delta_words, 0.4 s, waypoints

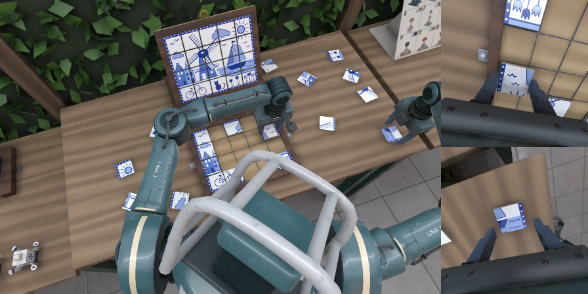R 552 823 446, -3 100 0, 25 1 -97, 69. L 134 818 463, 1 100 0, -96 1 -29, 54. Base. Camera 864, -4 90 44, 100 4 0

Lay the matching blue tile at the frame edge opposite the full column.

R right 5 down 3 away 3 tipright 1 L right 5 down 1 away 4 ccw 1 close 8
